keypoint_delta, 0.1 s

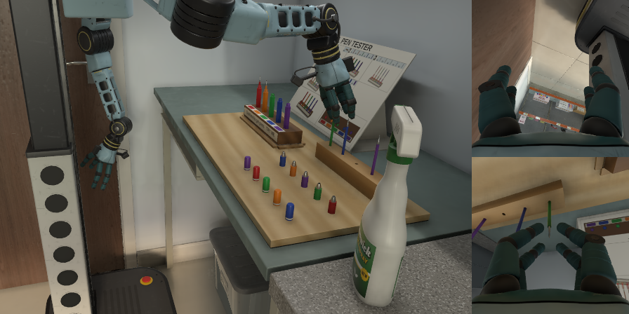R 262 273 917, 37 93 3, -7 0 100, 18, tips 19 -17 131, 19 17 131, -19 17 131, -19 -17 131. L -499 680 1343, -51 86 -8, 55 25 -79, 112, tips 19 66 131, 19 -66 131, -19 -66 131, -19 66 131. Base. Camera 1323, 2 40 92, 100 -5 0

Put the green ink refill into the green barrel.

R499505500501501495501501504t500499500i500500500m500500501r500500500 L500500500r500500500 B500500500
